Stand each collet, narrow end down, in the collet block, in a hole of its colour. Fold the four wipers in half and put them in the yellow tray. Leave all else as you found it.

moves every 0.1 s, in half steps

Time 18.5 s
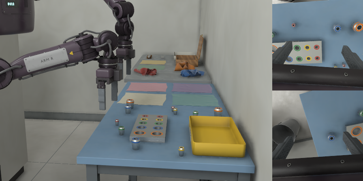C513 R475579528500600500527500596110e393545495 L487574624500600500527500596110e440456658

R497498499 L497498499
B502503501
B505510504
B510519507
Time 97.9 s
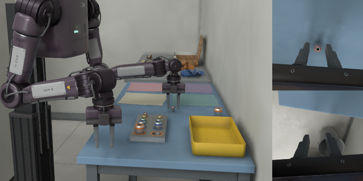C513 R473608504500600501599500511035e393572538 L546620651500600500600500490035e456574649

L498504501
hold
L497498499500500500474
hold
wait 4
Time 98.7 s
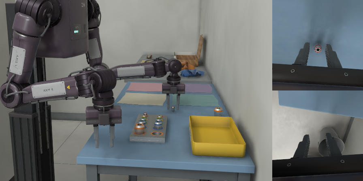C513 R473608504500600501599500511035e393572538 L546620651500600500600500490035e456574649

hold
hold
hold
hold
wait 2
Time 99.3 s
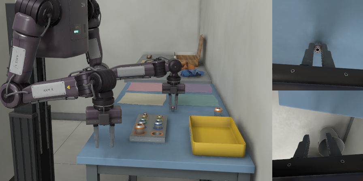C513 R473608504500600501599500511035e393572538 L546620651500600500600500490016e456574649

L498476501
L496456495
L484458472
L468470445
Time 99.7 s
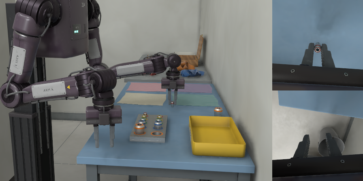C513 R473608504500600501599500511035e393572538 L544613647500600500600500490016e455574649

L459484430e474504505
L454494423
L454500423
L457500424
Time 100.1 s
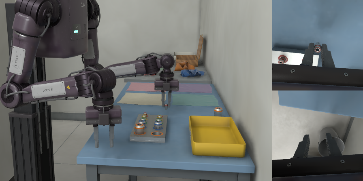C513 R473608504500600501599500511035e393572538 L535611629500600501600500490016e449574650

L461500429
L464500438
L474506454
L481510470
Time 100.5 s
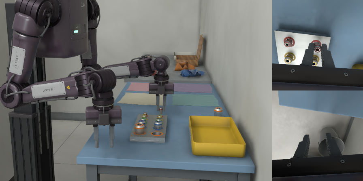C513 R473608504500600501599500511035e393572538 L528612617500600500600500490016e446575650

L491508486
hold
L498500501
hold
hold
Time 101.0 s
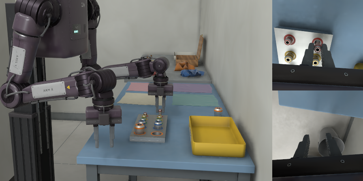C513 R473608504500600501599500511035e393572538 L527613616500600500600500490016e445575650

L498502501
L496506501
L496508501
L498510501
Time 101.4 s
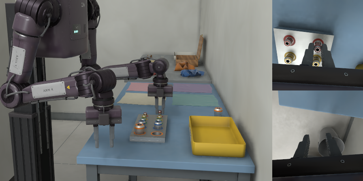C513 R473608504500600501599500511035e393572538 L527615616500600500600500490016e445575650

L500512500
L499512503500498500500
L499508503
L498506501
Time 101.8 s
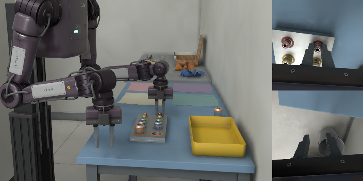C513 R473608504500600501599500511035e393572538 L527618616500600500600500491016e444575650

hold
hold
hold
L498498501500500500515
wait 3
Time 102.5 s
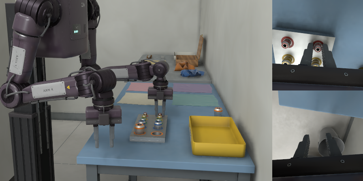C513 R473608504500600501599500511035e393572538 L527618616500600500600500491027e444575650

hold
hold
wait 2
L499488503
L499476503500500500535
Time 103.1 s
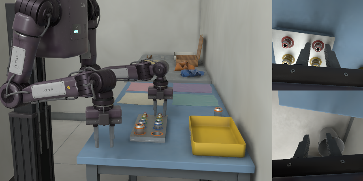C513 R473608504500600501599500511035e393572538 L527617616500600500600500491031e444575650

L498464501
L503460501499498498500
L518470504497486497500
L534484507492474496500
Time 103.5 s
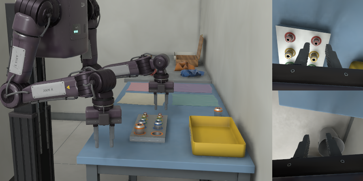C513 R473608504500600501599500511035e393572538 L529610616501600499600499496042e447575650

L541494507492468494500
L542498506494468494500
L545498508494468494500
L543496508492466494500
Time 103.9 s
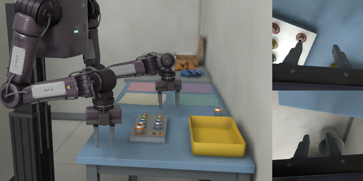C513 R473608504500600501599500511035e393572538 L539609618506600494598495520066e452574646

L543496508492466494500
L543498508494468494500
L546498510494468494500
L545496508493466492500
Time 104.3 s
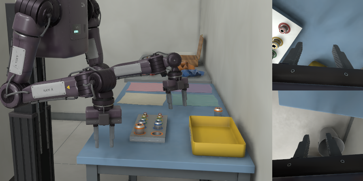C513 R473608504500600501599500511035e393572538 L549609619512599491589493545066e457573643

L543496508493466492500
L543496508494466494500
L543496508492468494500
L544498510492468494500
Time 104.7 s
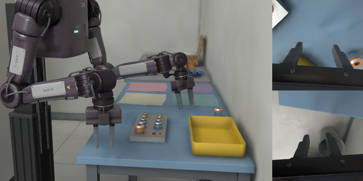C513 R473608504500600501599500511035e393572538 L559608621519598489574493567066e462572641

L544498510494466494500
L544496510494466494500
L544496510493468492500
L543496508493468492500
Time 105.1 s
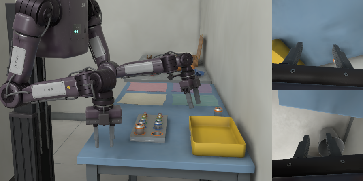C513 R473608504500600501599500511035e393572538 L570608623526596490554494584066e468569638

L543496508494468494500
L544496510492466494500
L544496510492466494500
L542496511494468494500
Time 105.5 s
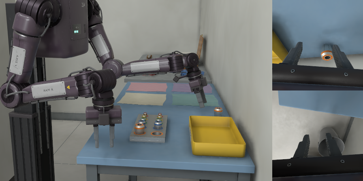C513 R473608504500600501599500511035e393572538 L580608625533594492530498595066e474566634

L542496511494472494500e535478477
L541496509494476496500
L538496506497486497500
L533496510
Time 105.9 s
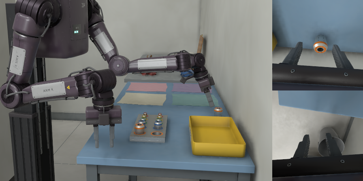C513 R473608504500600501599500511035e393572538 L590607627537593494513501599066e482561631

L526496508
L519496506
L508498504
hold
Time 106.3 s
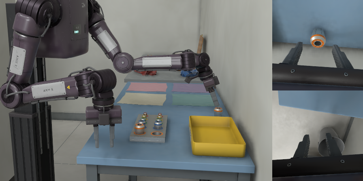C513 R473608504500600501599500511035e393572538 L594607628537593494513501599066e486558631

hold
L497498499
hold
L502506499
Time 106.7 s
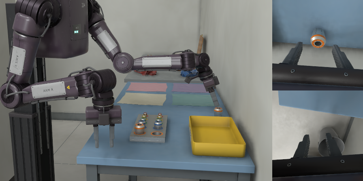C513 R473608504500600501599500511035e393572538 L594607628537593494513501599066e486559631

L504516501500498500500
L506522500
L510526499502500499500
L511528501
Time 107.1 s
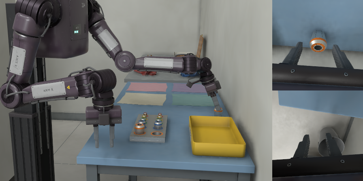C513 R473608504500600501599500511035e393572538 L597613628537593495513500599066e487557630

L509528501
L506522500
L504514499
hold
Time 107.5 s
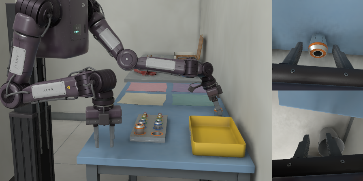C513 R473608504500600501599500511035e393572538 L598618628537593496513500599066e490555630

L498500501
L496498501500498500464
hold
hold
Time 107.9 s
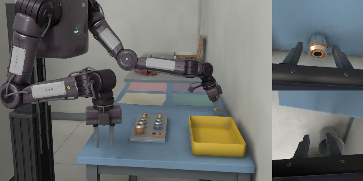C513 R473608504500600501599500511035e393572538 L598618628537593496512500599066e490555630

L498498501
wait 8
L498496501
hold
hold
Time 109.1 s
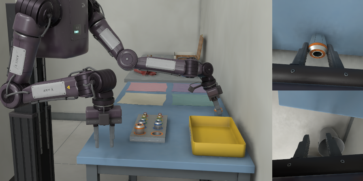C513 R473608504500600501599500511035e393572538 L598618628537593496512500599040e490555630

L491474503
L480450503
L470432500499504498500
L461428490500506500500
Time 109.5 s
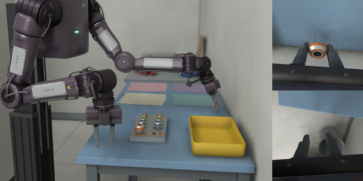C513 R473608504500600501599500511035e393572538 L595609628537593495513500599040e486558631

L447450470500508500500
L436482448500512500500
L430498439500514500500
L430498438500514500500
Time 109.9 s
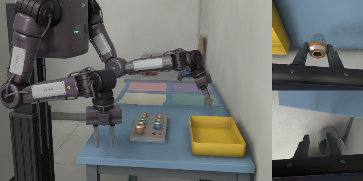C513 R473608504500600501599500511035e393572538 L582603618537593492521500598040e476565631

L430498439500514500500
L430498439500514500500
L430498439500514500500
L430498439500514500500
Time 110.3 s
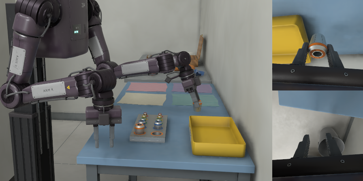C513 R473608504500600501599500511035e393572538 L567603604536592489531499595040e465570633

L431500441500514500500
L431500441499514503500
L430498439499514503500e478506503
L430498439500512500500e480504505
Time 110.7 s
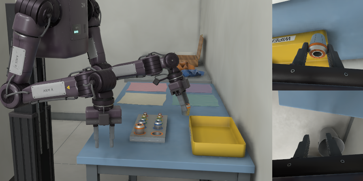C513 R473608504500600501599500511035e393572538 L552603590534593485541500591040e459572636

L430498439500512500500e484504508
L431498441500514500500e489504510
L431498441500514500500e492504507
L431498441500514500500e495502504
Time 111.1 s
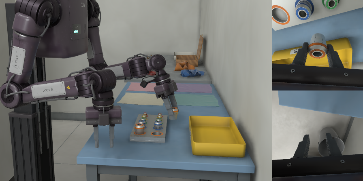C513 R473608504500600501599500511035e393572538 L537603576533593482550499586040e456573638

L431498441500510500500e503502501
L434500443500508500500e506500498
L443510452e497500491
L458520464e481502483
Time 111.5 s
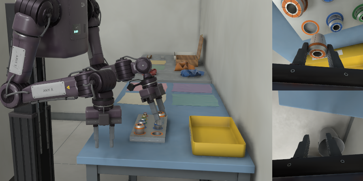C513 R473608504500600501599500511035e393572538 L523605564532593480555499583040e456573639

L476530481e464504481
L490532495e457504481
L497520503498500501500e471502489
hold
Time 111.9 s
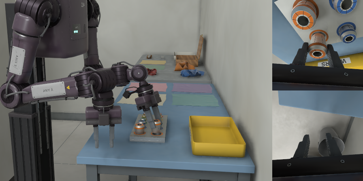C513 R473608504500600501599500511035e393572538 L520611561531593480555500583040e449573635

hold
hold
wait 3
L499496503
hold
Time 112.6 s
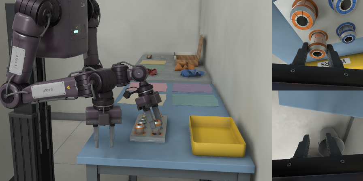C513 R473608504500600501599500511035e393572538 L520611561531593479555500583040e449573635

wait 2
L503500501
L504502501
L502506499
L501510502
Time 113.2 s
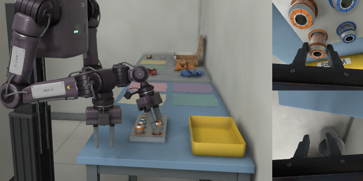C513 R473608504500600501599500511035e393572538 L521612561531593479555500583040e448573634

L499512503
L497510503
L497508503e497502503
L499504503e503502508
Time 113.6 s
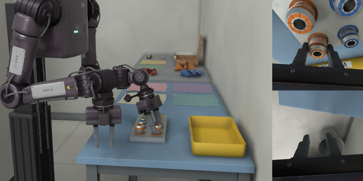C513 R473608504500600501599500511035e393572538 L521615561531593479555500583040e446573634

Le503500503
hold
L498498501
hold
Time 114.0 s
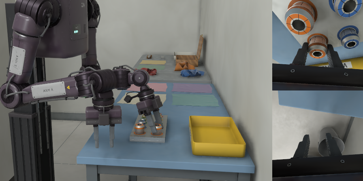C513 R473608504500600501599500511035e393572538 L521616560531593479555500583040e446573634

L499498503500500500514
L499498503
hold
hold
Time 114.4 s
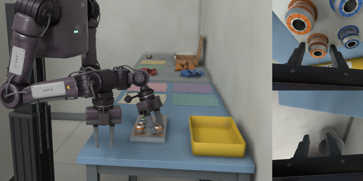C513 R473608504500600501599500511035e393572538 L521615560531593479555500583054e446573634

hold
hold
hold
hold
L499500503
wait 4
Re506502513
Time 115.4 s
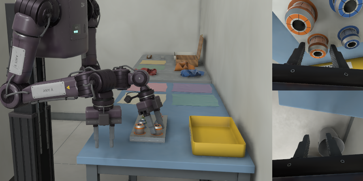C513 R473608504500600501599500511035e393572538 L521616560531593479555500583054e446573634

Re508502523
R503498501499496498515e510502522 L499496503
R511500496496484495500e510502518 L499486503
R519502493495474491500e512502515 L499476503
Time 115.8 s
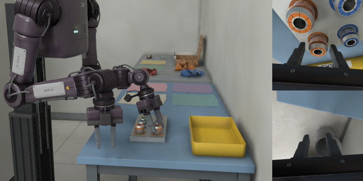C513 R475608503503600499598498520035e395573543 L521614560531593479556500583054e447573635

R521502493495470491500 L499468503
R520500495495470491500 L497462503
R518500496495472491500 L499458503
R515500495495472493500 L499458504
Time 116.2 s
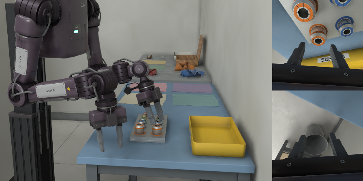C513 R479609501510600497591492541050e397573546 L521605561531593479555500583054e455573638

R515500495495470493500 L498460507502504499500
R514500497494470494500 L497464510503510501500
R514498497494472496500 L495470521505518502500
R511498496494472496500 L490476531509526501500
